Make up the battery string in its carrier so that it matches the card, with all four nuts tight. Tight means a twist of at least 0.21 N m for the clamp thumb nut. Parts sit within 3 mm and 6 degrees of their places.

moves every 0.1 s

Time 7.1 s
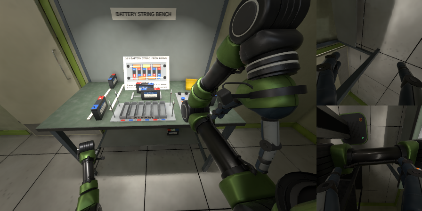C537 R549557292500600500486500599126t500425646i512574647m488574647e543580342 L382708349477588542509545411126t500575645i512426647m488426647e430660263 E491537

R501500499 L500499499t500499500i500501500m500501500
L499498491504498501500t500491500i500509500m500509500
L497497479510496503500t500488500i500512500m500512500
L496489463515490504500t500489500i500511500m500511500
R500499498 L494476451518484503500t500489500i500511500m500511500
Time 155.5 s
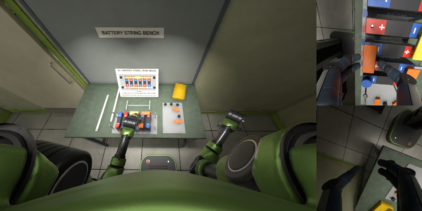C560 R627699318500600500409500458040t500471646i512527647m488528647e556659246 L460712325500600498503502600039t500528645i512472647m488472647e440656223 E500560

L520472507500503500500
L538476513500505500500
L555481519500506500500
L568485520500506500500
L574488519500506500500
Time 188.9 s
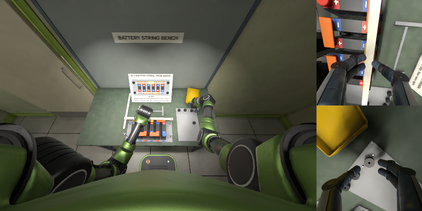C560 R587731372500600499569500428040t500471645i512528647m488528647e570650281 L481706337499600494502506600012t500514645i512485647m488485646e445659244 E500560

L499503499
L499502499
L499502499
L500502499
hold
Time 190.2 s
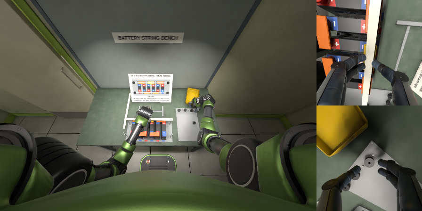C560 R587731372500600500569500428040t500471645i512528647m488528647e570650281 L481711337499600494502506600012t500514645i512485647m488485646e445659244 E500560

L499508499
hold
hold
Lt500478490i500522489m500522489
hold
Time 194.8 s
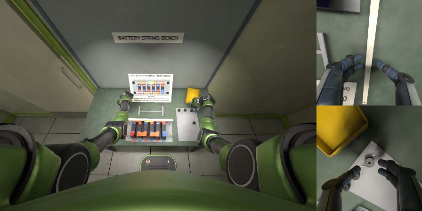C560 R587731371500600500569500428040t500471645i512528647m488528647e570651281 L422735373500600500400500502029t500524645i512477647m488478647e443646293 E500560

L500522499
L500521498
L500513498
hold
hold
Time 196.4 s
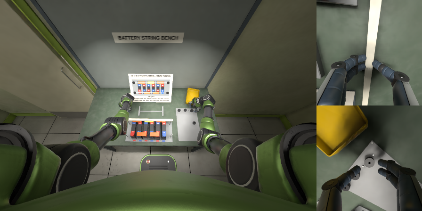C560 R587731371500600499569500428040t500471645i512528647m488528647e570651281 L422742373500600500400500502012t500515645i512486647m488486646e443643297 E500560

hold
L500497499t500477488
L499492500
L500486499
L500476499
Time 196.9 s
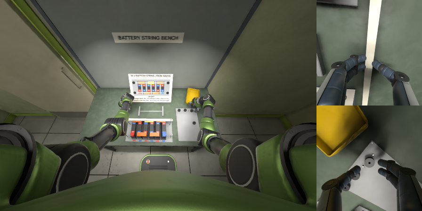C560 R587731371500600499569500428040t500471645i512528647m488528647e570651281 L422740373500600500400500502012t500515644i512486647m488486646e443644296 E500560

L500470498
L500475499
L500487498
hold
hold
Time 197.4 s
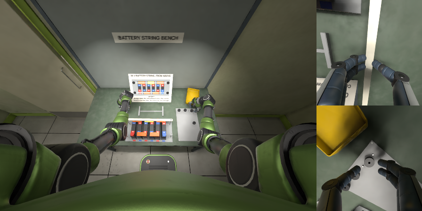C560 R587731371500600500569500428040t500471645i512528647m488528647e570651281 L422732373500600500400500502012t500515644i512486647m488486646e444647291 E500560

hold
hold
hold
L499488498
L499474498
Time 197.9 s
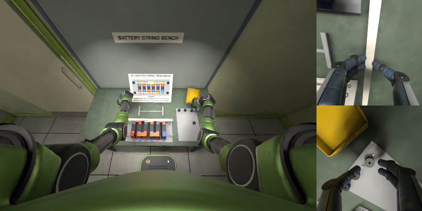C560 R587731371500600499569500428040t500471645i512528647m488528647e570651281 L422731373500600500400500502012t500515644i512486647m488486646e444647290 E500560

L500453499
L500437499
L500424499
L500419499t500478489i500521490m500521490
L500423498
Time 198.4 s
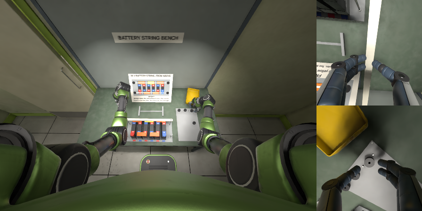C560 R587731371500600499569500428040t500471645i512528647m488528647e570651281 L422704373500600501400500502012t500515644i512486647m488486646e444650285 E500560

L502433496499502500500
L509454486499508499500
L518475473499516499500
L531494456500526499500
L542504445500534498500
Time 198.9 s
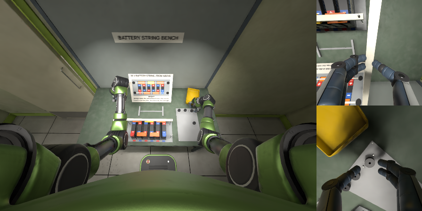C560 R587731371500600499569499428040t500471645i512528647m488528647e570651280 L426686367501600500401501515012t500515644i512486646m488486646e445653277 E500560

L550509439500539498500
L554510440499542498500
L557511442499544498500
L558512443498544498500
L556512441498544498500
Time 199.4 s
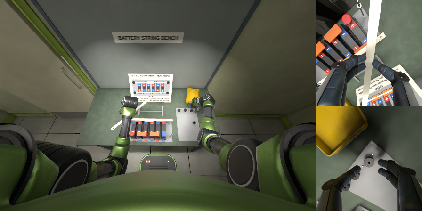C560 R587731372500600499569500428040t500471645i512528647m488528647e569650282 L452690339502600498434503575012t500515644i512486646m488486646e445659246 E500560

L553512438498543498500
L550511436499542498500
L545512436499540498500
L534515447498533498500
L523520462498524498500
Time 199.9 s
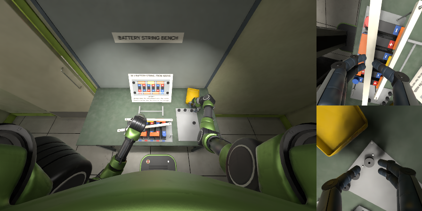C560 R587731372500600500569500428040t500471645i512528647m488528647e570650282 L473696312500600495491505599012t500515644i512486646m488486646e433655224 E500560

L513522479499513498500
L506521491
L502515497
L500509499
L500503499500500500500
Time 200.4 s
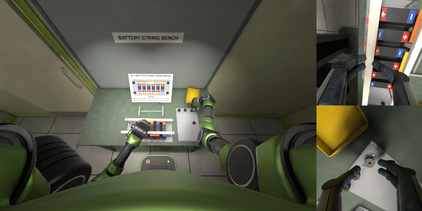C560 R587731372500600499569500428040t500471645i512528647m488528647e570650281 L477704307501600494502506600012t500515644i512486646m488486646e429654220 E500560

hold
hold
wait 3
L499500499t500479490i500522490m500522490
hold
L499500499
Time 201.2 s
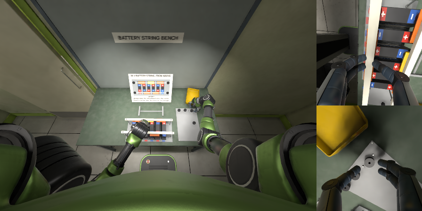C560 R587731372500600499569500428040t500471645i512528647m488528647e570650282 L477704307501600494502506600012t500515644i512486646m488486646e429654220 E500560

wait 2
L500501499500500499500
L500503499
L500504499
L500503499
L500502499
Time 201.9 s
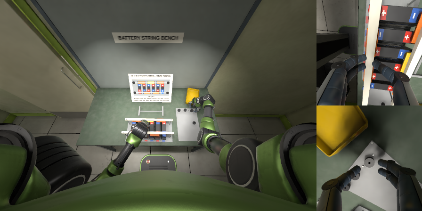C560 R587731372500600499569500428040t500471645i512528647m488528647e570650282 L477706307501600493502507600012t500515644i512486646m488486646e429654220 E500560

L500502499
L500503499
L499503499
L499503499
L499503499
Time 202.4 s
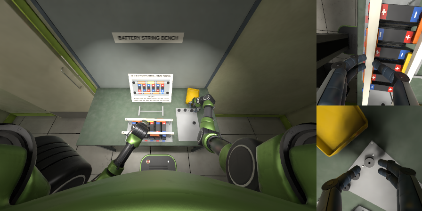C560 R587731372500600499569500428040t500471645i512528647m488528647e570650282 L477707307501600494502506600012t500515644i512486646m488486646e429654220 E500560

hold
L500501499
hold
hold
hold
L499504499
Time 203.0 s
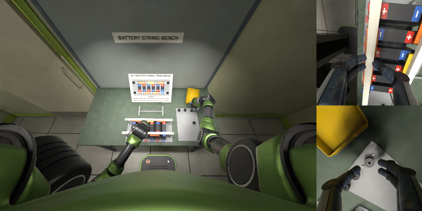C560 R587731372500600499569500428040t500471645i512528647m488528647e570650282 L477708307501600493502506600012t500515644i512486646m488486646e429654220 E500560

L499508499
L499512498
L500512498
L500508499
hold
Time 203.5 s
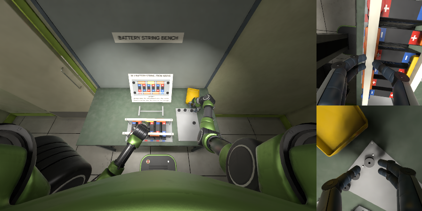C560 R587731372500600499569500428040t500471645i512528647m488528647e570650282 L477713307501600493503506600012t500515644i512486646m488486646e429654220 E500560

hold
hold
Lt500489496i500511495m500511495
Lt500499500i500501500m500501500
Lt500501500i500499500m500499500
L499501499t500503500i500498500m500498500
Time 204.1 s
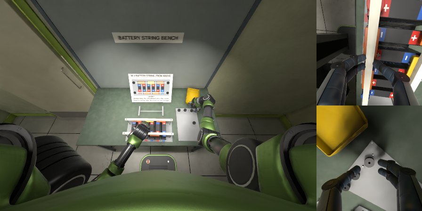C560 R587731372500600500569500428040t500471645i512528647m488528647e570650282 L477713307501600494502506600015t500517645i512485647m488485647e429654220 E500560

Lt500503500i500497500m500497500
Lt500503500i500496500m500496500
hold
Li500496500
Lt500501500m500498500
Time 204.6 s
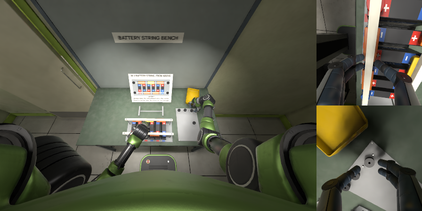C560 R587731372500600499569500428040t500471645i512528647m488528647e570650282 L477713307501600493502506600022t500520645i512481647m488481647e429654220 E500560

Li500499500
R499494499500504500500 L500494499t500501501
R499484499500511500500 L500485499
R499481500501517500500 L496476502501498500500t500501500
R500488499501520500500 L488471507501494500500
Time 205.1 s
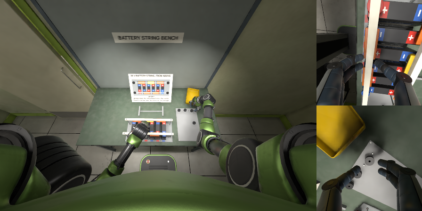C560 R586727372500600500561500421040t500471645i512528647m488528647e568652279 L476709307502600494502506600025t500521646i512479647m488479647e429654220 E500560

R500500499500517500500 L473473516501487500500
R500511498 L457479525500480500500
R500514499 L442486530501474500500
R500511500 L432490529501471501500
R500506500 L426492523501470501500
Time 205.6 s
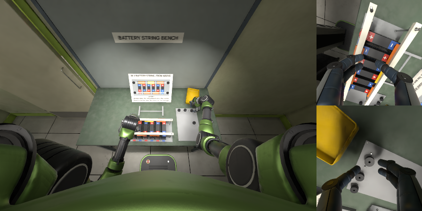C560 R587730372500600499549500413040t500471645i512528647m488528647e568652278 L460700317504600495476505597026t500522645i512479647m488479647e439655221 E500560

L423493516501470502500
L421494507501470502500
L420495500500471502500
L420496493500471502500
L421496488500472502500
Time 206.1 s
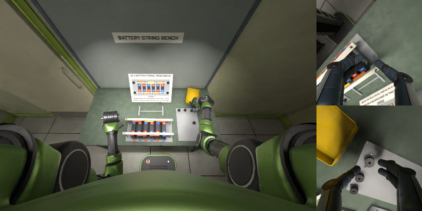C560 R587731372500600500549500413040t500471645i512528647m488528647e568652278 L422697322505600498432505573026t500522645i512479647m488479647e450657227 E500560

L423497481500472502500
L424497476500473502500
L426498469500473502500
L428499465500474502500
L430500460500475502500
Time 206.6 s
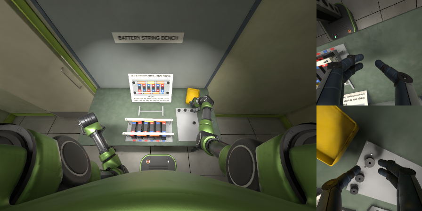C560 R587731372500600500549500413040t500471645i512528647m488528647e568652278 L389696311504600500408504539026t500522645i512479647m488479647e452658236 E500560

L432500457499475503500
L435501456499476503500
L440503456499478503500
L449505461499482502500
L462507469499486502500
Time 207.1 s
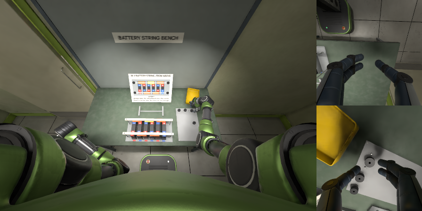C560 R587731372500600500549500413040t500471645i512528647m488528647e568652278 L361697293502600501400502505026t500522645i512479647m488479647e448659244 E500560

L476506480
L489503490499496501500
hold
hold
L501500499
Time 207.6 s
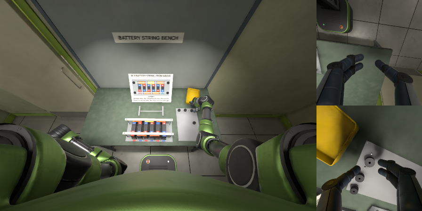C560 R587731372500600500549500413040t500471645i512528647m488528647e568652278 L355699288501600500400501497026t500522645i512479647m488479647e445659246 E500560

hold
hold
R499509499501501500500
R499519499
R499525498
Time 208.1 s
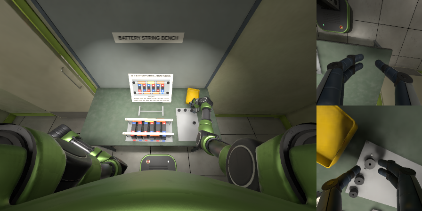C560 R587735372500600500548500412040t500471645i512528647m488528647e568652279 L355699288501600500400501497026t500522645i512479647m488479647e445659246 E500560

R500523499t500504500i500496500m500495500
R500515499i500495500m500494500
R500507499t500504500i500495500
R500502499t500504500i500495500m500494500
R500501499t500504500i500495500m500494500
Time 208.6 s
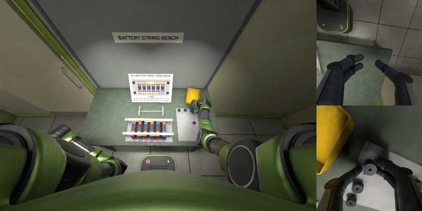C560 R587740372500600500548500412028t500477645i512522647m488521647e569651281 L355699288500600500400501497026t500522645i512479647m488479647e445659246 E500560

R500500499t500504500i500495500m500494500
R500499499t500504501i500495500m500494500
R500498499t500499500i500495500m500500499
R500497499t500503499i500497499m500496498
R500493499t500510496i500494497m500492497
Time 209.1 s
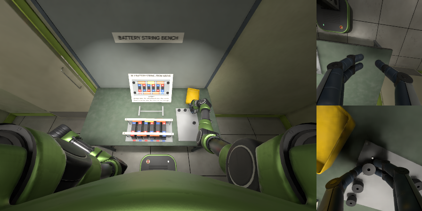C560 R586740372500600500548500412023t500477646i512518647m488517647e569651281 L355699288501600500400501497026t500522645i512479647m488479647e445659246 E500560

R500487499t500516494i500491496m500489496
R500477499t500512496i500493497m500491497
R500470498
R501476499t500510497
R500488498i500492498
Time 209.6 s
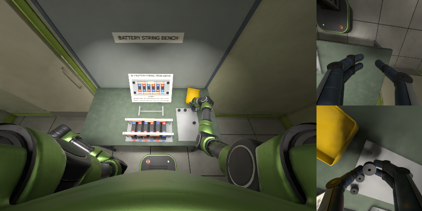C560 R587731372500600501548501412021t500479645i512518646m488517646e567653277 L355699288501600500400501497026t500522645i512479647m488479647e445659246 E500560

Rt500511496m500490497
R500499500
Ri500491497
R500498499
R495491496500498500500
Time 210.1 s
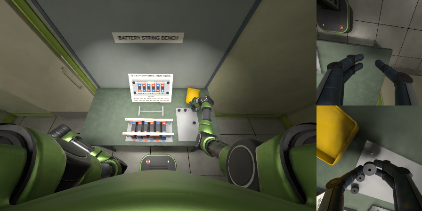C560 R586730372500600500548500412021t500480644i512518647m488518647e567653277 L355699288501600500400501497026t500522645i512479647m488479647e445659246 E500560

R487483492500495500500
R471473485500488499500
R457467476499481499500
R446463470499476500500t500512496i500489496m500488496
R441462466499473500500t500514495i500488495m500487495
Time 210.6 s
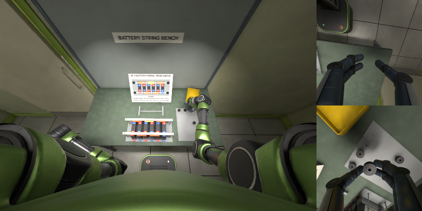C560 R573719365501600500565499424021t500480644i512518646m488517647e562656268 L355699288500600500400500497026t500522645i512479647m488479647e445659246 E500560

R439462463499471500500m500486495
R439463462499469500500i500488496
R440465460499468500500
R441467458499467500500
R444470458499467500500
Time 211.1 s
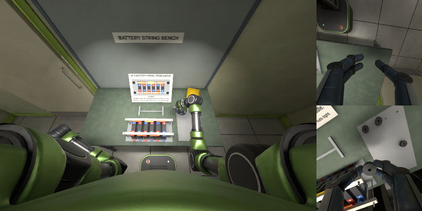C560 R543701346503600501594498467021t500480644i512518646m488517646e557658256 L355699288501600500400501497026t500522645i512479647m488479647e445659246 E500560

R450475460498468500500
R461490468498475500500
R474505478499482501500
R486515488499490501500
R495516495
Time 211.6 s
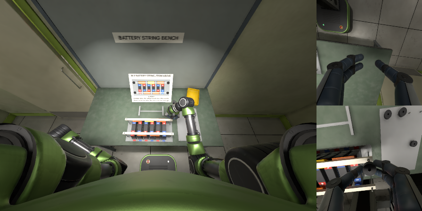C560 R529700336503600500600497497021t500480644i512518646m488517646e556659251 L355699289501600500400501497026t500522645i512479647m488479647e445659246 E500560

R499513498
R501508499
R501504499
hold
hold
hold
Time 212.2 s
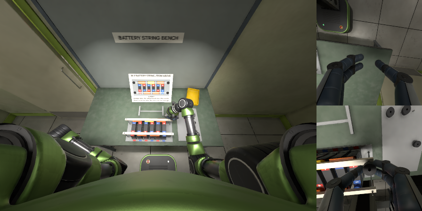C560 R529703336503600500600497497021t500480644i512518646m488517646e556659251 L355699289501600500400501497026t500522645i512479647m488479647e445659246 E500560

R501504499
R501509499
R501513498
R501513499501503501500
R501509499501519500500
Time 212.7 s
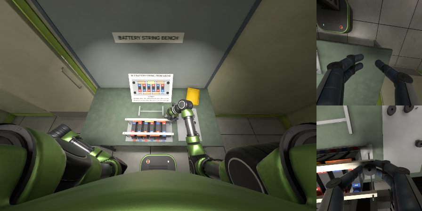C560 R529708336502600500600498495021t500480644i512518646m488517646e556659250 L355699289501600500400501497026t500522645i512479647m488479647e445659246 E500560

R501504499501538500500
R501501499501551500500
R501500500501555500500
R501500500501555500500
R501500500501552501500
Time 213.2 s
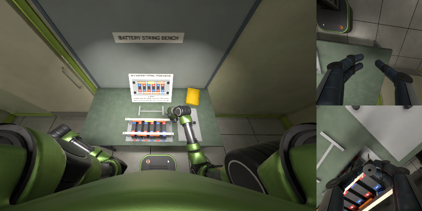C560 R529709336502600498567497426021t500480644i512517646m488517647e557659241 L355699289501600500400501497026t500522645i512479647m488479647e446659246 E500560

R501500500501536501500
R501500499501518501500 L501499499
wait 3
Rt500511497i500491497m500490497
Rt500504499i500497499m500497499
Rt500499500i500501500m500501500
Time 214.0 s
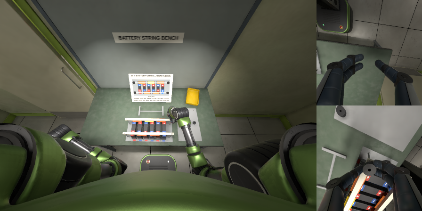C560 R529708336501600499548498412023t500479645i512518646m488518647e558659238 L355699289501600500400501497026t500522645i512479647m488479647e445659246 E500560

Rt500498500i500502500m500502500
Rt500497500i500503500m500503500
Rt500496500i500504500m500504500
Rt500494500i500507500m500508500
Rt500497500m500506500
R500499499
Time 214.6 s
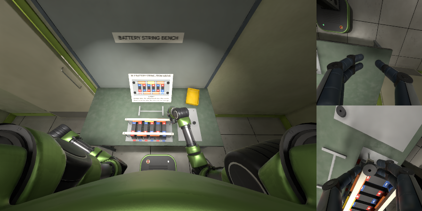C560 R529709336501600499548498412037t500473645i512526646m488526647e558659238 L355699289501600500400501497026t500522645i512479647m488479647e445659246 E500560

Rt500500501
R501497499t500499501
R501490499
R502481499t500499500i500501500m500501500
R507475502
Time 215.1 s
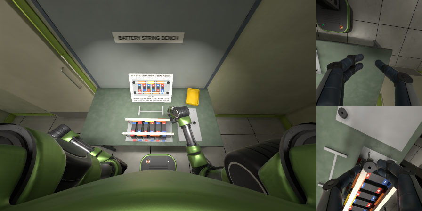C560 R530705336501600499548498412039t500472646i512527646m488527647e558659238 L355699289501600500400501497026t500522645i512479647m488479647e445659246 E500560

R516477505500499500500i500501500
R533491511500497500500
R549507516500495500500
R563519517500494500500
R570525514501493500500
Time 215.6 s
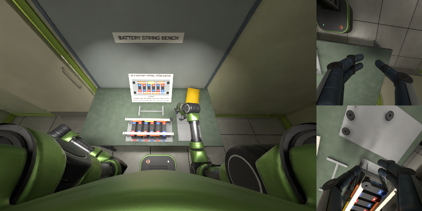C560 R548705342501600498553498416039t500471646i512528646m488527647e557659242 L355699289501600500400501497026t500522645i512479647m488479647e445659246 E500560

R574527508501493500500
R575529501501492500500
R573530493501490500500
R568532488501489500500
R553535488501490500500
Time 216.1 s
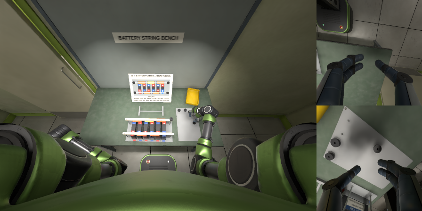C560 R580719341499600500565500424039t500471646i512528646m488527647e557659248 L355699288501600500400501497026t500522645i512479647m488479647e445659246 E500560

R537536492501493499500
R520531495501496499500
R509522498500498499500
R502514498
R500508499
